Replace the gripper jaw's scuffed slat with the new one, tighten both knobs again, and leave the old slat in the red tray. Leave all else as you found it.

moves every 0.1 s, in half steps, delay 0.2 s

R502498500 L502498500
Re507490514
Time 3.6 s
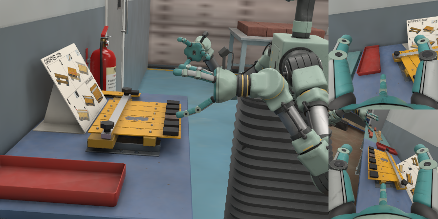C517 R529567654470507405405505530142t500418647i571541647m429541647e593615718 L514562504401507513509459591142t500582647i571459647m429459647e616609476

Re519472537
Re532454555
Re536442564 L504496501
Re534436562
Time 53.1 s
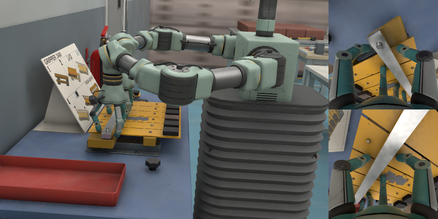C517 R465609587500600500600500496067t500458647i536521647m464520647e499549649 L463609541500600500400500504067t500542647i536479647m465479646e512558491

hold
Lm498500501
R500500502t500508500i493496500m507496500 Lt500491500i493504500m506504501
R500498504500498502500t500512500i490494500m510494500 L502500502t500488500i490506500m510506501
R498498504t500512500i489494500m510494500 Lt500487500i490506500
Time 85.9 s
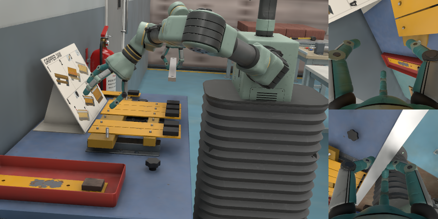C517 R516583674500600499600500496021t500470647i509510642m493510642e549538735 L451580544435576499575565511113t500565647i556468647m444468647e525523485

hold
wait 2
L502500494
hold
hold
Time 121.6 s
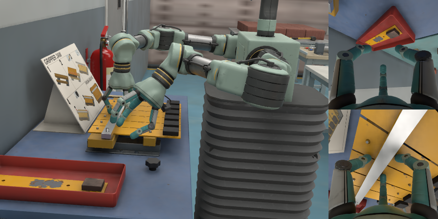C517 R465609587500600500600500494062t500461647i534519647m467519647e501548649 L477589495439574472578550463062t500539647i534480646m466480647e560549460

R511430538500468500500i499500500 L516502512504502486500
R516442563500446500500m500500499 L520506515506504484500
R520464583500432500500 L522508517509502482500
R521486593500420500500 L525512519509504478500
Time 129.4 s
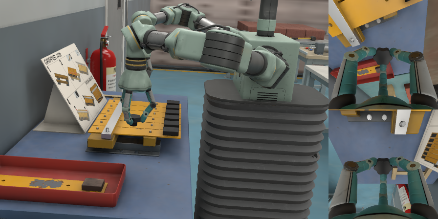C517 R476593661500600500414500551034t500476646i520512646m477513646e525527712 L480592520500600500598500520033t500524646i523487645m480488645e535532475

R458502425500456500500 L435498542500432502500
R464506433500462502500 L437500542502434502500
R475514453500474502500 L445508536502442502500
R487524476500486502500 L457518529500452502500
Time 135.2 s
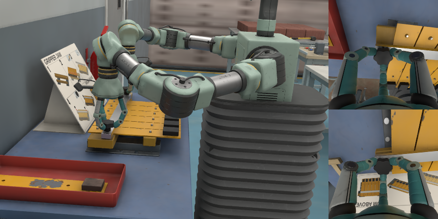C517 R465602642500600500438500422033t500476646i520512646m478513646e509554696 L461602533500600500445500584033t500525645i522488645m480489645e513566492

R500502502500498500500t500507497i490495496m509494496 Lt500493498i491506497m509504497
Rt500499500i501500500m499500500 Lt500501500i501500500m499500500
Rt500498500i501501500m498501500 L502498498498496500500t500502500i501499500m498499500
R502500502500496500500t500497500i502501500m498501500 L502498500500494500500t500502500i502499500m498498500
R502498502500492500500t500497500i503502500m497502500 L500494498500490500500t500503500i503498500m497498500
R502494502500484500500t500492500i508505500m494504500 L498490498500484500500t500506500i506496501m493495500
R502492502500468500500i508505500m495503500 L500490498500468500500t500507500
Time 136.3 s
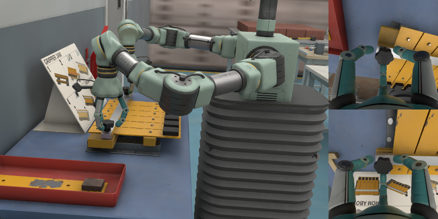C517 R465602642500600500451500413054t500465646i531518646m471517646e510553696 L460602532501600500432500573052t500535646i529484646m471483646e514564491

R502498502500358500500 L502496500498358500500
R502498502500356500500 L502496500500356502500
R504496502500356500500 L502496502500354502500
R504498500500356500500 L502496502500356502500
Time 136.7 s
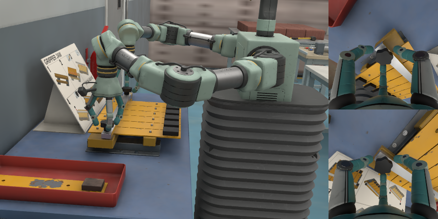C517 R465602642500600500518500402054t500465646i531518646m470517646e510548696 L460602532501600500401501513053t500535647i530483646m470482647e514558490

R502496500500354500500 L502496502500356500500
R502498502500354500500 L504498500500356500500
R502496502498354500500 L504498500500354500500
R504498502498356500500 L504498500500354500500
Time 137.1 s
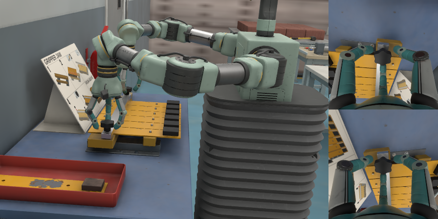C517 R465602642500600500584500446054t500465646i531518646m470517646e510544696 L460602532500600500423500437053t500535647i530483646m470482647e515551489

R504498500498356500500 L502496502500354500500
R502498502500354502500 L502496502500356500500
R502496500500354502500 L502496502500356500500
R502496502500354500500 L502496502500356500500
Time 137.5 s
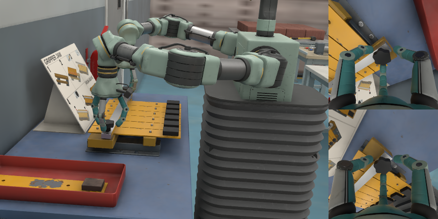C517 R465602642500600500597500525054t500465646i531518646m470517646e511540696 L460602532500600500494500400053t500535647i530483646m470482647e516546488

R502498502500356500500 L502496502500354500500
R502498502500356500500 L502496502500354500500
R502498500500354500500 L502496500500354500500
R504498500500354500500 L502496500500356500500
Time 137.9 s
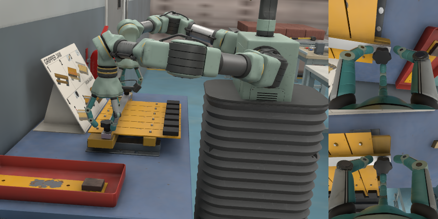C517 R465601642500600500548500588054t500465646i531518646m470517646e511536695 L460602532500600500569500427053t500535647i530483646m470482647e517540489

R502496500498354500500 L502496500500356500500
R504498502498356500500 L504496500500356500500
R502498502498354500500 L504498502498354500500
R502498502500354500500 L504498502498354500500e495474518
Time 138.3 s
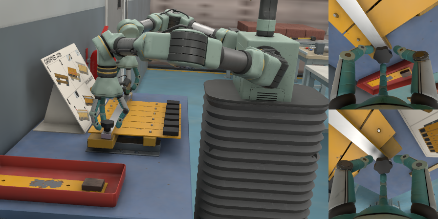C517 R465602642500600500468500595054t500465646i531518646m470517646e512533694 L460602532500600500600500501053t500535647i530483646m470482647e517534491

R502498500500362502500t500503500i497498500m502498500 L502496502498362500500t500495500i497501501m504503500
R502498500500396500500t500511500i490494500m509495500 L502496500500396500500t500487500i490505501m511507500
R504498500500438500500m509495501 L502496500500436500500t500487500i490506500e496496508
R502496502500472500500t500510500i491495500m509495500 Lt500497499i496502499m504502499
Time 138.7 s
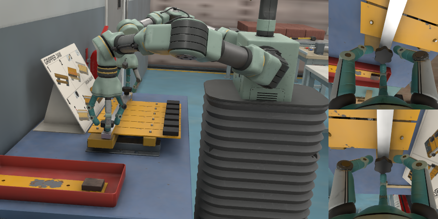C517 R465602642500600500409500542053t500466646i530517646m470517646e512531694 L460602532500600500568500574052t500534647i530483646m471483647e517528493

R502496502t500505498i493496497m507496497 Lt500490495i489507494m511506494
Rt500514493i480488489m519489489 Lt500483491i480511488m518510489
R502498502t500518491i477486486m522488487 Lt500477489i475514485m523513486
Lt500474486i471516481m527515482
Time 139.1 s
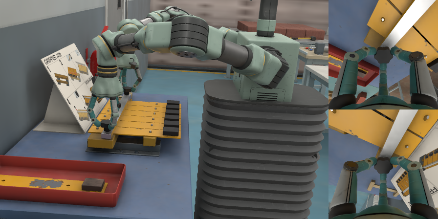C517 R465602642500600500401500515036t500475647i523514647m477513647e512531694 L460602532501600500545500589036t500528647i523487646m479488646e517528493

Lt500473486i471517481m527516482
R502496502500524500500t500519491i476486486m523488487 L502494500500524502500m527516481
R502496502500566500500t500521489i473484483m526486484 L502494500500568502500
R502496502500608500500t500520490i474485484m525486485 L502494500500608500500
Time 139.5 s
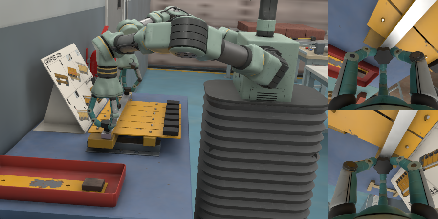C517 R465602642500600500401500515034t500475646i522513646m479512645e512531694 L460602532501600500545500589033t500526646i521487645m480489645e517528493

R502496502500632500500t500519491i476486486m522487487 L502494500500634500500
R502496502500640500500t500521489i473484483m525486484e494522502 L502494500500640500500t500480490i477515486m521513487
R502496502500642500500t500524487i470483480m528484481 L502494500502642500500t500482492i480513489m518511490
R502496502500644500500t500526487i469482479m530483481 L502494500500642500500t500480490i477515486m521513487
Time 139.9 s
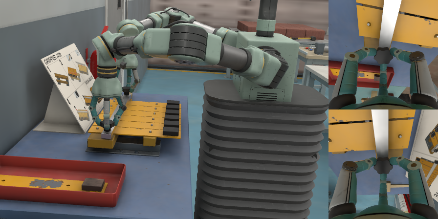C517 R465602642500600500432501573034t500475645i522512646m479512645e512533694 L460602532501600500591500542033t500526646i521487645m480489645e517533491

R502496502502644500500 L504494498500644500500t500477488i474517483m524515484
R502494502502644500500 L504494498500644500500t500474487i471519480m527517482
R502496502502644500500 L504494498500644500500t500475487
R502496502500642502500 L504494498500642500500
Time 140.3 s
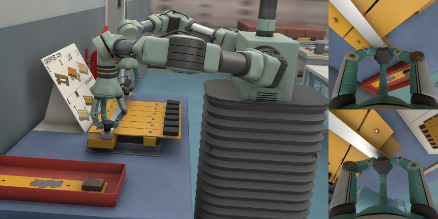C517 R465602642501600500495500600033t500475645i522511645m479512645e512535695 L460602533500600500596500473033t500525645i522487645m481488645e517538490

R502496502500642502500 L504494498500642500500m527517481
R502496502500642500500 L504494496500642500500
R502496502500644500500 L504494496500642500500
R502496502500644500500 L504494496500642500500
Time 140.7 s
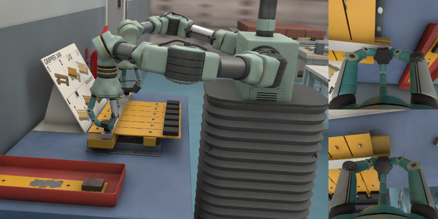C517 R465602642500600499569501573033t500475645i521512645m479512645e511538696 L460602533500600500548500412033t500525645i521486645m480488645e516544489

R502496502502644500500 L504494496500644500500i472521480
R502496502500644500500 L504494496500644500500
R502496502500644500500 L504494496500644500500
R502496502500644500500 L504494494500642502500
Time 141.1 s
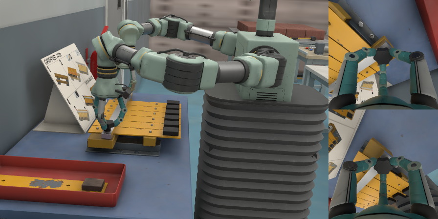C517 R465602642500600500600500501033t500476645i521512645m479512645e511540696 L460602533501600501469501405033t500525645i521486645m480488645e515550489

R504496502500642498500e494534498 L502494494498642502500
R504496502500642498500 L502494494498642502500
R504496502500642500500 L502494494498642502500
R504496502500644500500t500524487i470481479m530482479 L502494494500642502500
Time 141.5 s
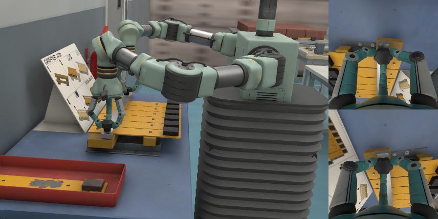C517 R465602642500600500570500428033t500476645i521512645m479512645e511544697 L460602533501600501410501456033t500525645i520486645m479488645e515556489

R504496502500644500500 L502494494500642502500
R504496502500644498500 L500494494500644502500t500476488i474522480m530517480
R502496500500642498500 L500494496498644502500e492524514
R502494500500618500500 L500494496498618502500
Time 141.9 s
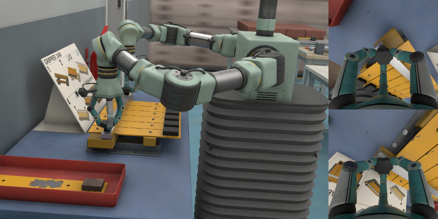C517 R465602642500600500496500400033t500476645i521513645m479513645e510549697 L461602533501600501406500534033t500525645i520486645m479489645e514561490

R502494500500576500500 L500494496498574500500e496500506
Rt500513495i483489492m516490492 L500494496500534500500t500487495i486512492m516508492
Rt500501500i499500500m500500501 Lt500499500i499500500m500500501
R504496500500500500500t500499500i501501500m499501500 L500494498500500502500t500501500i501499500m499499500
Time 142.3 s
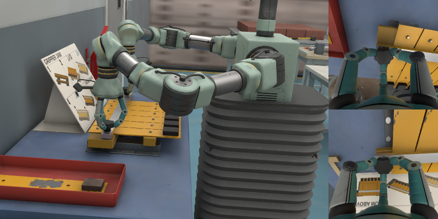C517 R465602642500600500439500420033t500476645i522512646m479513645e510553696 L461602533501600500443500582033t500526645i520487645m479489645e514565491

R504496500t500498500i501501500m498501500 Lt500502500i502498500m498498500
R502498500500494500500t500497499i502502499m497501499 L500496500498492500500t500502499i503498499m498498499
R502498500500488500500t500493500i505503500m494503500 L502496500500488500500t500505500i506497501m496496500
R502498500500474500500i506503500m494503500 L502496500500474500500t500505500i507497501m495495501
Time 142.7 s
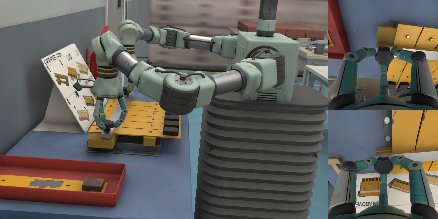C517 R465602642500600500438500421039t500473646i524514646m477514646e510554696 L460602532500600500445500583039t500529646i521486645m475488646e514564491

R504498502500458500500t500495501m495502501 L504496502500458500500i506498501
R504496502500430500500t500497501 L504496502500430500500i504499501
R504496502500398500500 L504496502498398500500
R502498500500374500500 L502496502498374500500
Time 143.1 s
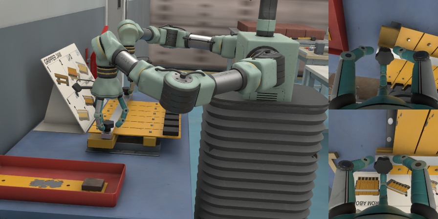C517 R465602642500600500451500413052t500467646i530517646m471517646e510553696 L460602532501600500432500573051t500534646i528483646m471483646e514563491

R502498500500360500500 L502498502500360500500i501500500
R502498500500356502500 L502498500500356500500
R502496502500354502500 L502498500500354500500
R504496502500356500500 L502496500498356500500
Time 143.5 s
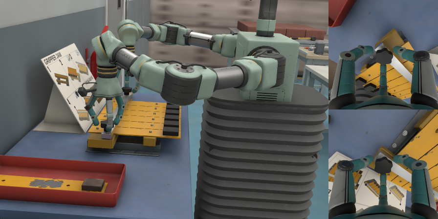C517 R465602642500600500518500402053t500465646i530517646m470517647e510549696 L460602532501600500401501513053t500534646i530482646m470483646e514557490

R502496502500356500500 L502496502498356500500
R502498502500356500500 L502496502498356500500
R502498500498354500500 L502496502500354502500
R504498500500354500500 L504496502500354502500
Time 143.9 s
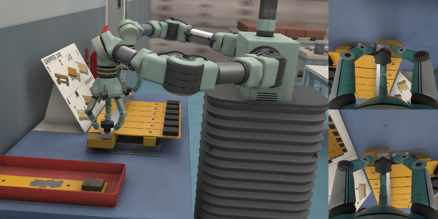C517 R465602642500600500584500446053t500465646i530517646m470517647e510544696 L460602532501600500423500437053t500534646i530482646m470483646e515551489

R504498500500354500500 L504496500500354500500
R502496502500354502500 L504496500500356500500
R502498502500356500500 L502496500500356500500
R502496502500356500500 L502496502500356500500
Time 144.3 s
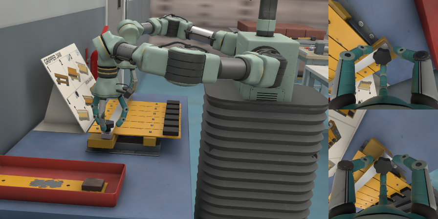C517 R465602642500600500597500525053t500465646i530517646m470517647e511540696 L460602532500600500494500400053t500534646i530482646m470483646e516545489

R502498502500356500500 L502496502500354500500
R502496500498354500500 L502496502500354500500
R502498500498354500500 L502496502498354500500
R504498500500354500500 L502498502498356500500
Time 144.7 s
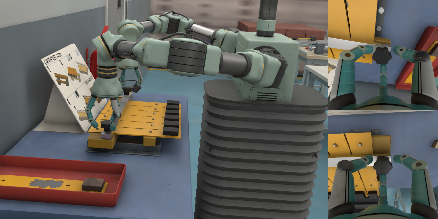C517 R465602642500600500548500588053t500465646i530517646m470517647e511536695 L460602532500600500569500428053t500534646i530482646m470483646e517539489

R502498502500354500500 L502496500500356500500
R504498502500354500500 L502496500500356500500
R502498502500356500500 L504496500500354500500
R504496500498356500500 L504498502500354500500e496476516
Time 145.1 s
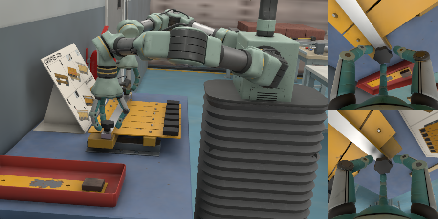C517 R465602642500600500468500595053t500465646i530517646m470517647e512534695 L460602532500600500600500501053t500534646i530482646m470483646e517533491

R502496502500356500500 L504498500498354500500e496486512
R502498502498376500500t500508500i493497500m507496500 L502496502500378500500t500493500i493504500m507504500e496500506
R502498502500416500500t500512500i490495500m510494500 L502496500500416500500t500489500i490506500m510506500
R502498502500456500500t500512500i490495500m510494500 L502496502500458500500t500489500i490506500m510506500
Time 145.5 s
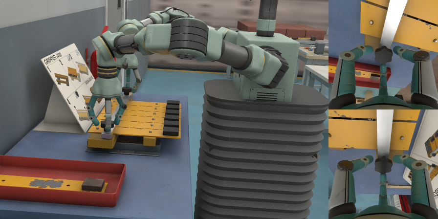C517 R465602642500600500409500542053t500466647i530517646m470517647e512532694 L460602532501600500567500574053t500534646i530482646m470483646e517529493

Rt500503499i496498499m505497498 Lt500499500i498501499m502501499
Rt500512494i485490492m516491492 Lt500491496i489507494m511506494
Rt500522488i473483483m527485482 Lt500480489i476514484m523513485
Rt500526486i469481479m531483479 Lt500474486i469517479m529517480
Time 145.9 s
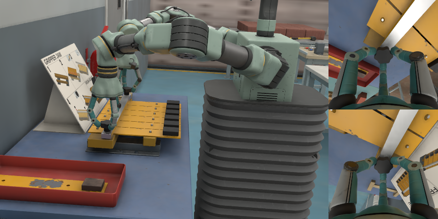C517 R465602642500600500401500515037t500474647i523514647m478512647e512531694 L460602532501600500545499589037t500528647i523487647m478487646e517528493

Rt500526486m531483479 L502496500500500502500i471517481m527516482
Ri469481479
Lt500476488
R502494500500508502500 L502494500500508500500
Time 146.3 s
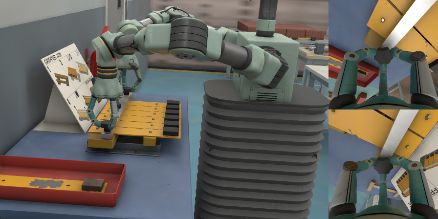C517 R465602642500600500401500515033t500476645i522513645m479512645e512531694 L460602532501600500545499589033t500526645i521487645m480489644e517528493

R502494500500544500500 L502494500500544500500
R502494500500588500500 L502494500500588500500
R502496500500622500500 L502494500500622502500
R502496500500638502500 L502494498500638502500
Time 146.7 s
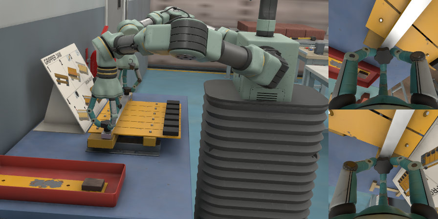C517 R465602642500600500403500526033t500476645i522513645m480512645e512531694 L460602532501600500555499584033t500526645i521487645m480489644e517529493

R502496500500642502500 L502494498500642500500
R502494502500644500500e494522502 L502494498500642500500
R502494502500644500500 L504494498500642500500
R502494502500644500500 L504494498500642500500
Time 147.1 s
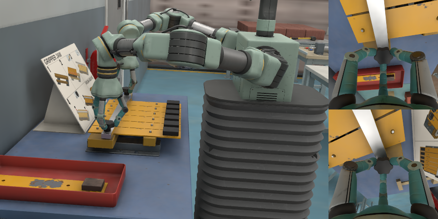C517 R465602642500600500448500585033t500476645i522513645m479512645e512533694 L460602533500600500597500523033t500526645i521487645m480489644e517535491

R502496502500644500500 L504494498500644500500
R502496502500644500500 L504494498500644500500
R502496502502644500500 L504494496500644500500i472519480
R502494502502644500500 L504494496500642500500
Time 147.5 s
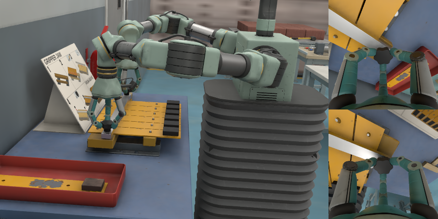C517 R465602642500600499525501597033t500476646i522513645m479512645e512536695 L460602533500600500584500446033t500526645i521487645m480488644e516541489

R502494504502644500500 L504494496500642500500
R502496504500644500500 L504494496500642500500
R502496504500644500500 L504494496500642500500
R502496504500644500500i470480479 L504494494500642500500
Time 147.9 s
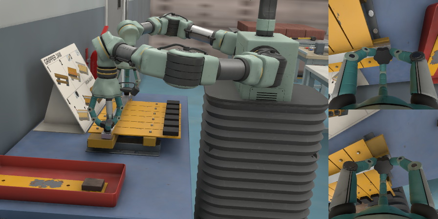C517 R465602642500600500587500549033t500476645i521513645m479512645e511538696 L460602533500600500519500402033t500525645i521486645m480488644e516547489

R502496504500644500500 L504494494500642500500
R502496504500644500500 L504494494500644502500
R504494504500644500500 L502494494500644502500t500478489i473521481
R504496504500644498500e492530494 L502494494498642502500
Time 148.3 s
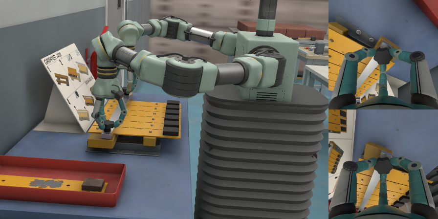C517 R465602642500600499596500471033t500476645i522513645m479512645e511542696 L460602533501600501443501418033t500525645i520486645m479488645e515552489

R504496502500644498500 L502494494498642502500
R504496502500644498500 L502494494498642502500
R504494502502644500500 L500494494500642502500
R504494502502644500500 L500494494500642500500i475521481m529516481
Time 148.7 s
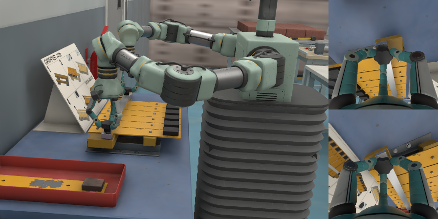C517 R465603642500600499545499411033t500476645i522513645m479512645e510546697 L461603533501600501401501485033t500525645i520486645m479488645e515558490

R504496502500644500500 L500494496500642500500e492528516
R504494502500636500500 L500494496498636502500e494516512
R504494502500598500500 L500494496498598502500
R504494500500554500500t500519491i476484485m524485486 L500494496500554502500t500482492i480515487m523512487
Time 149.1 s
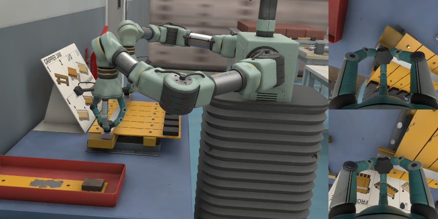C517 R465603642500600500467500406033t500476645i522513645m480512645e510550696 L461603533501600501420500561033t500526645i520487645m479489645e514564491

Rt500507497i491494496m508495496 Lt500494498i493506497m508504497
Rt500499500i500501500m499500500 Lt500501500i500499500m500499500
R504496500500498500500t500498500i501501500m498501500 Lt500501500i502499500m499499500
R504496500500496500500t500497500i502501500m498501500 L500496498498496500500t500502500i503498500m498498500
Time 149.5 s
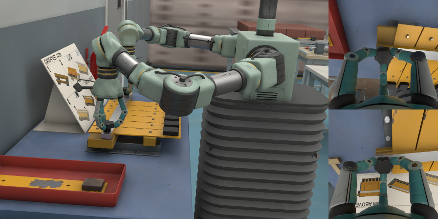C517 R465602642500600500438500422035t500475645i523513646m479513646e510552696 L461602533501600501445500583035t500527645i520487645m478489645e514565491

R504496500500490500500t500496500i503501500m497501500 L502496500498490500500t500503500i504498500m498498500
R502498500500484500500t500493500i506503500m493504500 L502496502498482500500t500505500i506497501m496495500
R502498502500466500500m494503500 L504498502500466500500t500505501i506498502m495495501
R502498502500446500500t500496501 L504498502500446500500t500503501i505498501
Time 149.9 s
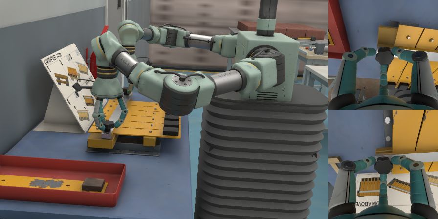C517 R465602642500600500440500420042t500471646i526515646m476514646e510552696 L460602532501600500443500582042t500531646i523485645m474487645e514564491

R504498502500414500500t500498501 L502496502500412500500i504499501
R502498500500386500500e498484494 L502496502500384500500
R504498500500366500500 L502496502500364500500
R502498500500358500500i500500501 L504496500500358500500
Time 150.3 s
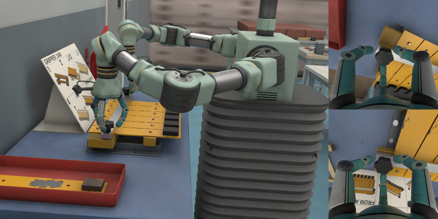C517 R465602642500600500470500405053t500465647i530517646m470517646e510550697 L460602532501600500419501558053t500535647i529483646m470483646e514562491

R502496500500356500500 L502496500498356500500
R502496502500354500500 L502496500498356500500
R502496502500354500500 L502496502498356500500
R502498502500354500500 L502496502500356502500
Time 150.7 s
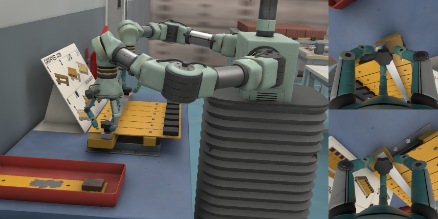C517 R465602642500600500556500417054t500465647i530518647m470517646e510545696 L460602532501600500404501473054t500535647i530483647m470482646e515554489

R502498500500356500500 L502496502500354502500
R504498500500356500500 L504496502500354500500
R504496502498354500500 L504496500500354500500
R504496502498354500500 L502496500500356500500
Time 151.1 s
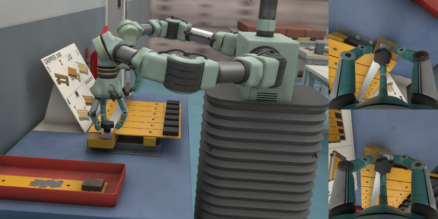C517 R465602642500600500597500474054t500465647i530518647m470517646e511542696 L460602532500600500446500416054t500535647i530483647m470482646e516550489

R502498502498354500500 L502498500498356500500
R502498502500356502500 L502498502500356500500
R502498500500356502500 L502496502500354500500
R504496500500354500500 L502496502500354500500
